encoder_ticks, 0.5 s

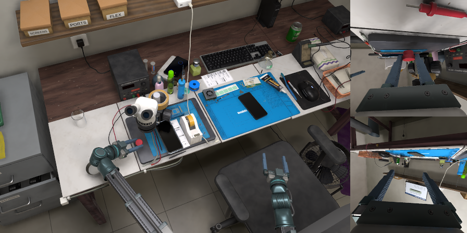R joints -18 3 23 -24 -17 24, 682 4 958, 95 18 -27, -19 98 0, 80. L joints 60 130 130 59 -90 -90, 559 643 897, 74 -42 -52, 49 87 0, 35. Torso joints 532. Camera -30 289 2191, 52 15 -84, 33 -94 3
1846,3,23,1779,1856,2325,80,2730,130,130,2718,1029,1024,35,532

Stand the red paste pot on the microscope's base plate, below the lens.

1846,3,23,1781,1856,2324,80,2677,140,140,2709,1016,1017,31,532
